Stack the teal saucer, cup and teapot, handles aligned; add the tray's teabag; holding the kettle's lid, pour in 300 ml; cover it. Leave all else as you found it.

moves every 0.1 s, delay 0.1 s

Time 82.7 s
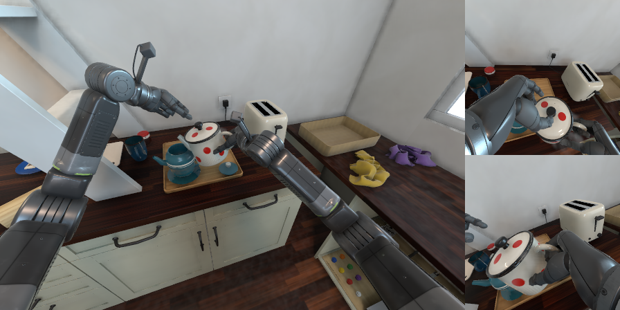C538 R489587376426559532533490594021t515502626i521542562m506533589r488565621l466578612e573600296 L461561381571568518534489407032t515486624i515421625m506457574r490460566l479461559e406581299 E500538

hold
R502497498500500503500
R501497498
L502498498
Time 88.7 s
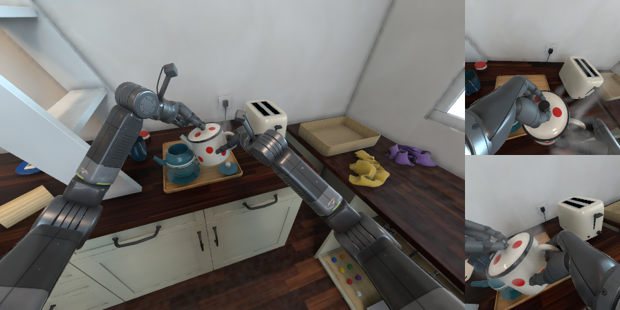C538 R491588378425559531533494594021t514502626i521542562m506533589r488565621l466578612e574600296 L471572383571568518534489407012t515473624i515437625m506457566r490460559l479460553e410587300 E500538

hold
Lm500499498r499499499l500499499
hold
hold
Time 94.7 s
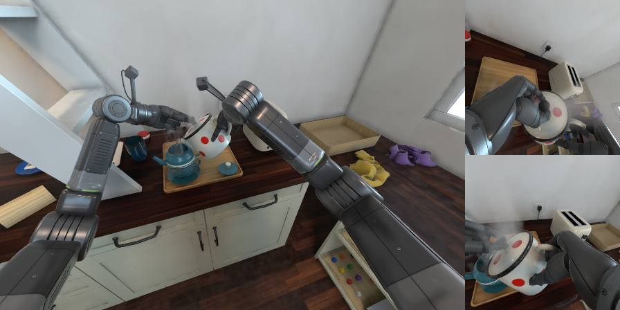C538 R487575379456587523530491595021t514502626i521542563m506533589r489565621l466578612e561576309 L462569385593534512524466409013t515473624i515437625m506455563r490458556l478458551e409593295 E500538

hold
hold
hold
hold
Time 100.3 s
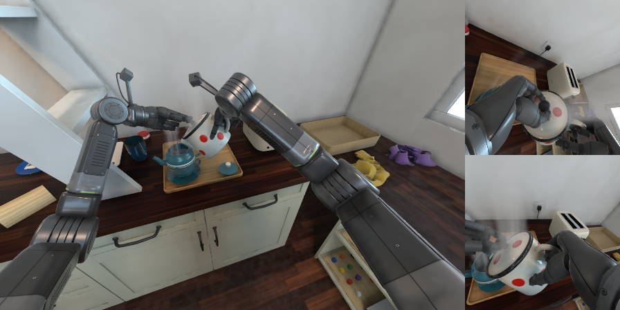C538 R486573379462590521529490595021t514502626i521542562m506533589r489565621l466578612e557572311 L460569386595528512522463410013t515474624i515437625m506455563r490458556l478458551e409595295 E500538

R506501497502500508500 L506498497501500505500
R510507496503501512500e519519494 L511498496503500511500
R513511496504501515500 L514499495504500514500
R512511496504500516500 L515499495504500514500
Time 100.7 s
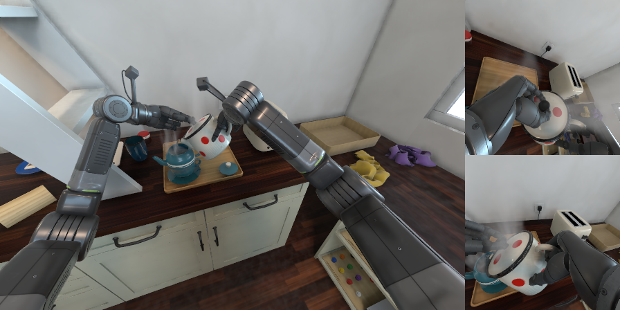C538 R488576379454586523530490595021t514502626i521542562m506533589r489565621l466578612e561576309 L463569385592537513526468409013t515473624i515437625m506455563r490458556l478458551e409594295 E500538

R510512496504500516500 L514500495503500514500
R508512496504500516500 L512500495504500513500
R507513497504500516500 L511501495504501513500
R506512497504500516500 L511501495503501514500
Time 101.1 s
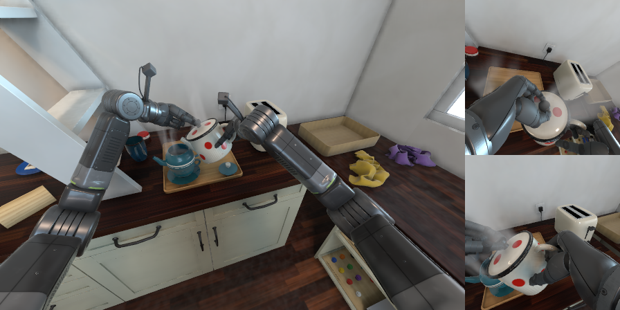C538 R490583378438574527532492594021t514502626i521542562m506533589r489565621l466578612e569588304 L467571384583553516531478407013t515473624i515437625m506455563r490458556l478458551e409591297 E500538

R505512497504500516500 L512500496503500514500
R504511497504500515500 L511501496504500513500
R503506498503500510500 L507500497503500508500
hold
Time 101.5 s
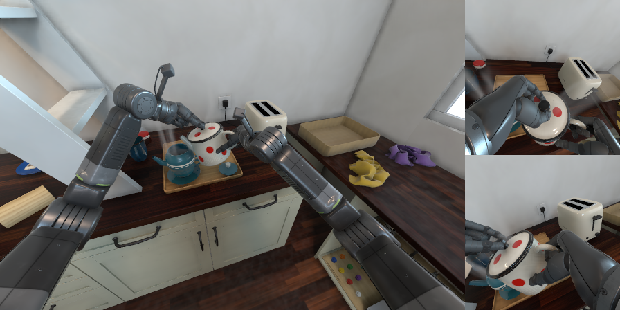C538 R491588378426560530533494594021t514502626i521542562m506533589r489565621l466578612e573599297 L471572383572567518534489407013t515473624i515437625m506455563r490458556l478458551e410588299 E500538

L500499498
hold
hold
hold
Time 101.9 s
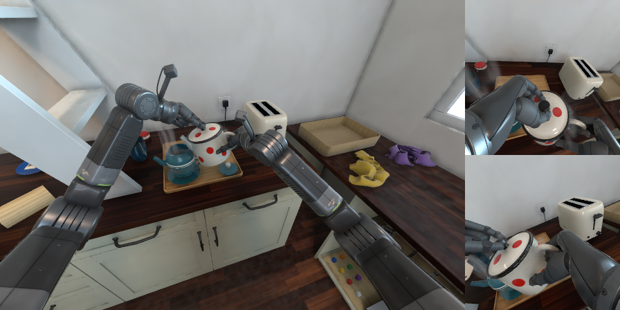C538 R491589378425559531533493594021t514502626i521542562m506533589r489565621l466578612e574601296 L471572383572567518534489407013t515473624i515437625m506455563r490458556l478458551e411588300 E500538

hold
hold
Lt499489497i502510497
Lt500495499i501505499
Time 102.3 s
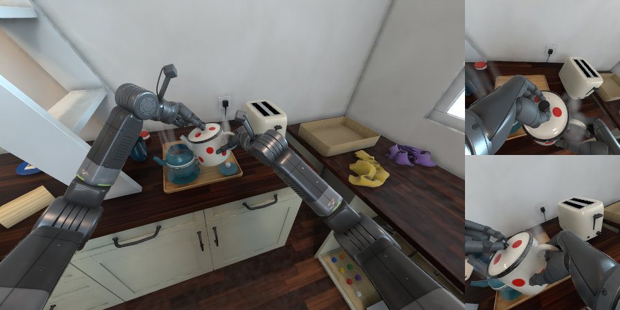C538 R491588378425559531533493594021t514502626i521542562m506533589r489565621l466578612e574601296 L471572383572567518534489407013t515473624i515437625m506455563r490458556l478458551e410588299 E500538

Lt500501500i499500500
Li500499500
Lt500502500i500498500
Lt500502500i500498500
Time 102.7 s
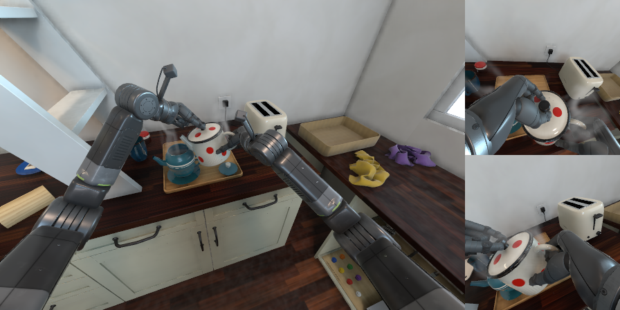C538 R491588378425559531533493594021t514502626i521542562m506533589r489565621l466578612e574601296 L471572383572567518534489407015t515475624i515435626m506455563r490458556l478458551e410588299 E500538

Lt500503500i500497500
Lt500509500i500489500m500501505r500502503l500501503
Lm500501506r500502506
Lt500505500m500500506r500502506l501503504
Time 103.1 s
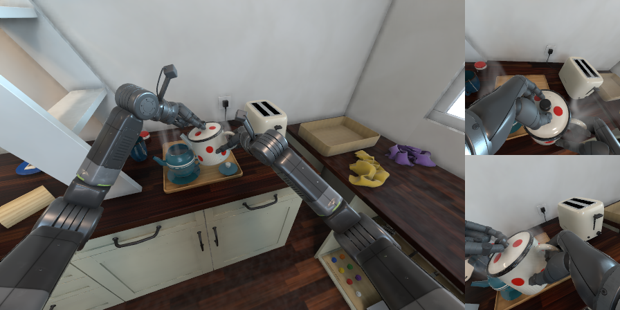C538 R491588378425559531533493594021t515502626i521542562m506533589r489565621l466578612e574601296 L471572383572567518534489407024t515481624i515428626m506456565r490459558l478459553e410588299 E500538

Lm500500506r500500503l501501505
Lm500500505r500500502
Lm500501504r500500502
Lr500500502l500500502
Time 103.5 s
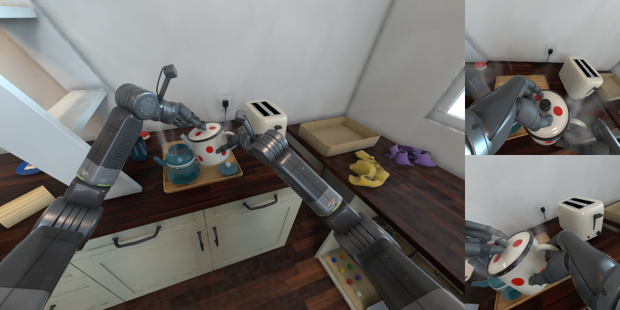C538 R491588378425559531533494594021t515502626i521542562m506533589r489565621l466578612e574601296 L471572383572567518534489407029t515484624i515423626m506456572r490460563l479461558e410588299 E500538

Lm500500501r500500502
Lm500500501r500500502
hold
hold
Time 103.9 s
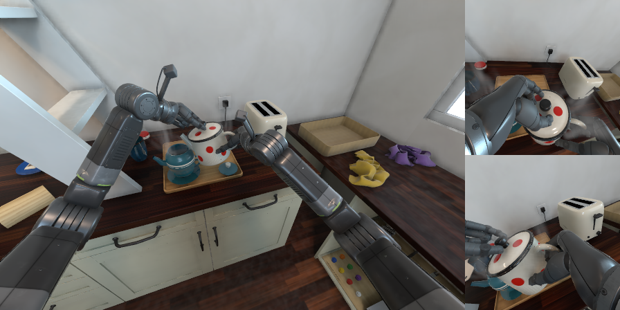C538 R491588378425559531533494594021t515502626i521542562m506533589r489565621l466578612e574601296 L471572383572567518534489407029t515484624i515423626m506456574r490460565l478461559e410588299 E500538

L496490497
L488477495
L486473495500497501500
L492481496500492501500
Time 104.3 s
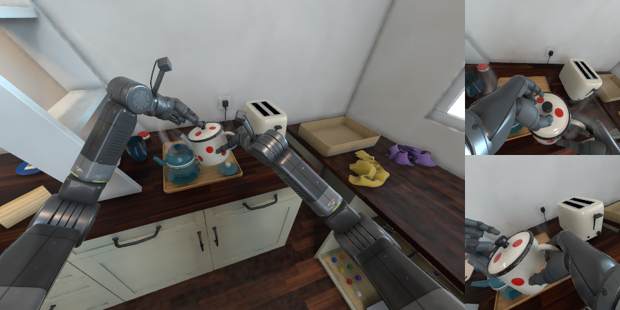C538 R491588378425559531533494594021t515502626i521542562m506533589r489565621l466578612e574601296 L468567382571567519534490407029t515484624i515423626m506456574r490460566l478461559e409586300 E500538

R513497495501503502500 L503494499501488501500
R533496491501508503500e521505489 L512507502501487502500
R549496488502511504500 L517514503501487502500
R554495486502511504500 L518515502501486502500e512505503
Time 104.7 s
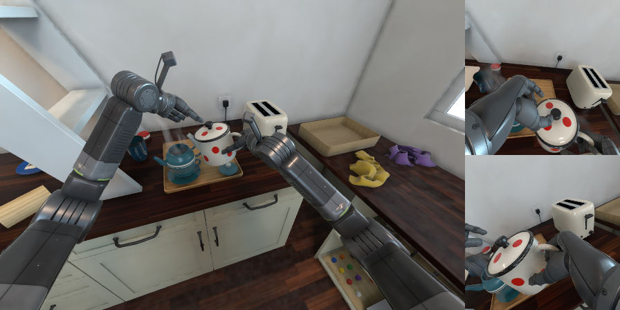C538 R499588376427558536540494591021t516502626i521542562m506533589r489565621l466578612e578602294 L469566383566569530549491414029t515484624i515423626m506456574r490460566l478461559e411584301 E500538

R552497485502511503500 L517515502501486502500
R549496486502511503500 L514514503501486502500
R549496487502511503500e529503478 L514516503501486501500
R549495487502511503500 L514515504501486501500
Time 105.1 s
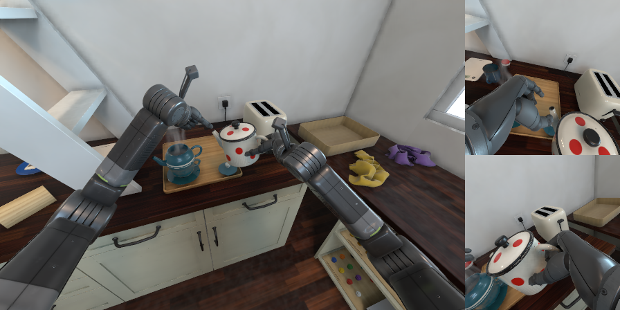C538 R520587371432554549554493584021t516502626i521542562m506533589r489565621l466578612e590605285 L475573385557570544566493425029t515484624i515423626m506456574r490460566l478461559e416586303 E500538

R550496486502512503500 L515516504501486501500
R549497485502512503500 L516515503501486502500
R549497484502511503500e527498472 L516516503501486502500
R549498483502511503500e527495470 L515515503501486502500
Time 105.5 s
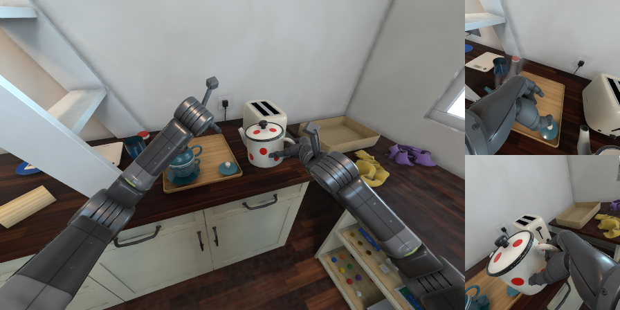C538 R541587366439552561568493573021t516502626i521542562m506533589r489565621l466578612e601606275 L481580388545570555580496440029t515484624i515423626m506456574r490460566l478461559e425588304 E500538

R547500481502511503500e526496467 L514515503501486501500
R545502479502511503500e524496464 L514514503501486501500
R544504477502511502500e524494462 L513516503500487502500
R543505476502511502500 L512516503501488502500
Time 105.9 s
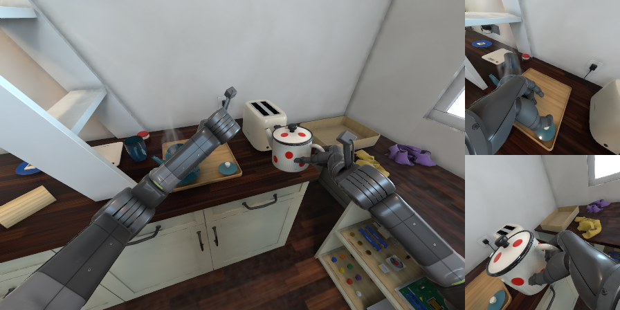C538 R560588359448549570578495562021t516502626i521542562m506533589r489565621l466578612e612604261 L486587390532570563590498457029t515484624i515423626m506456574r490460566l478461559e436589306 E500538

R543506475502511502500 L510518502501490501500
R542507474503510503500 L507519501501493500500
R541508473503510502500e517485453 L503520501500495500500
R540509472502510502500e513485453 L502522500500497500500
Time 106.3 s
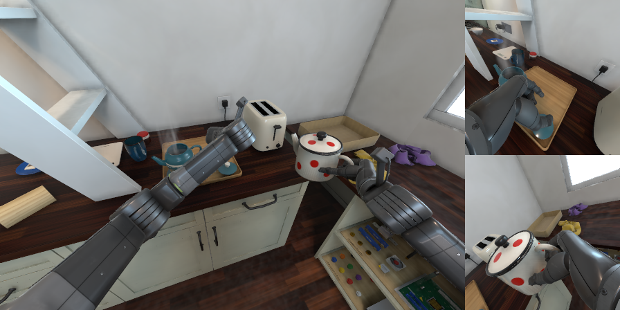C538 R579591349458546578587496549021t516502626i521542562m506533589r489565621l466578612e620600244 L490595392522570567595500469029t515484624i515423626m506456574r490460566l478461559e445590306 E500538

R540508472502510502500 L501521499
R541509472502511502500 L499521499500499500500
R531506479502509501500 L498521499e500507496
R514501489 L499521499e499506497
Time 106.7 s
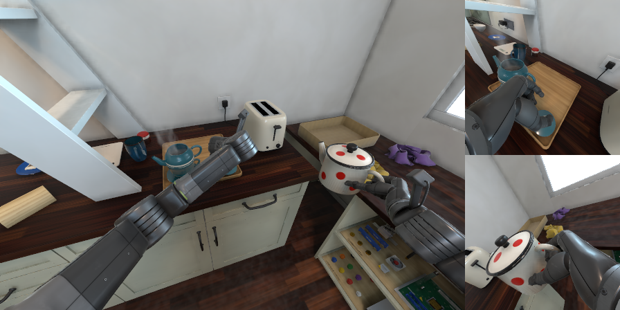C538 R596596339469545584593497536021t516502626i521542562m506533589r489565621l466578612e624596225 L490604392520571568596500471029t515484624i515423626m506456574r490460566l478461559e447593304 E500538

R503498497 L498522500
L498522500
L498515499
R499497498502500500500 L500506498
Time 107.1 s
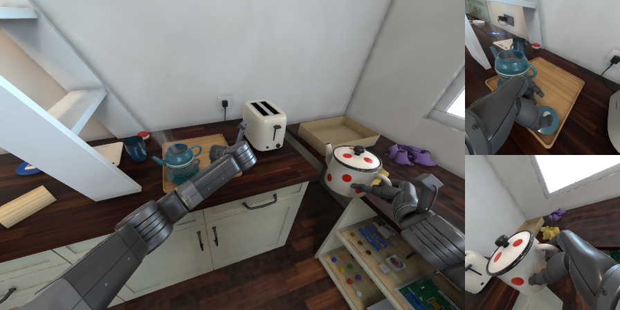C538 R598596337470545584594497535021t516502626i521542562m506533589r489565621l466578612e623597221 L490614393520571568596500471029t515484624i515423626m506456574r490460566l478461559e446596302 E500538

R499497498
hold
hold
R499497499502500500500
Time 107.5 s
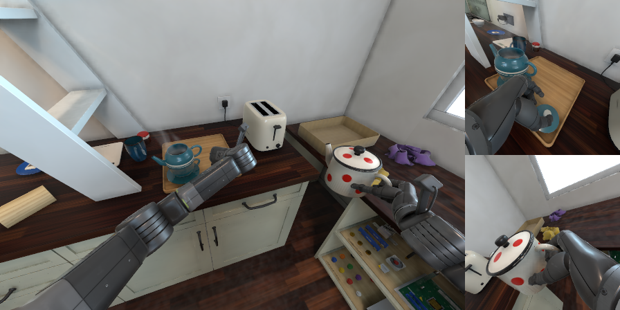C538 R598596338471545585594496535021t516502626i521542562m506533589r489565621l466578612e623597221 L491614393520571568596500471029t515484624i515423626m506456574r490460566l478461559e446597302 E500538

L498499499
L496498499
hold
hold
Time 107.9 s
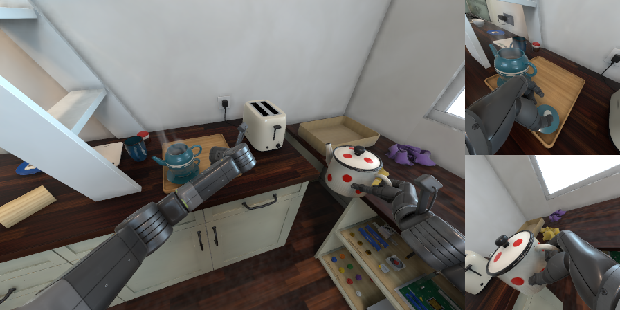C538 R598597338471544585594496535021t516502626i521542562m506533589r489565621l466578612e622597220 L490614393520571568596500471029t515484624i515423626m506456574r490460566l478461559e446597302 E500538

L499499499
hold
L499501499
L500512501
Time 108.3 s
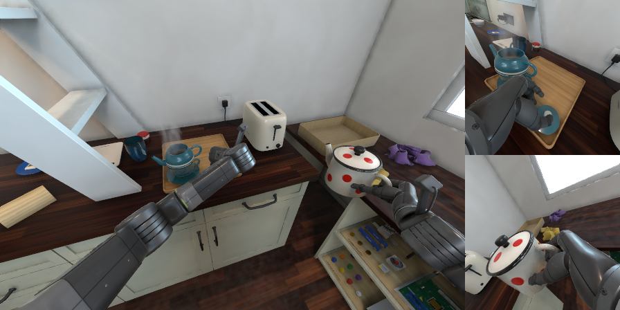C538 R598597338471544585594496535021t516502626i521542562m506533589r489565621l466578612e622597220 L490615393520571568596500471029t515484624i515423626m506456574r490460566l478461559e446597302 E500538

L500524503
L501530505e506503497
L502529506e504496501
L502523508e506491505
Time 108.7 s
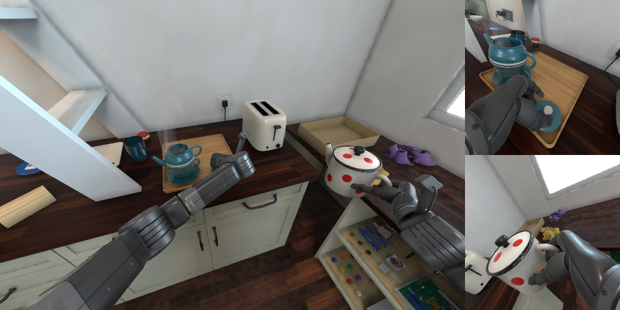C538 R598597338471544585594496535021t516502626i521542562m506533589r489565621l466578612e622598220 L491625395520571568596500471029t515484624i515423626m506456574r490460566l478461559e448599301 E500538

L502516510e509489505
L501508507e508492503
hold
L499499499500501500500
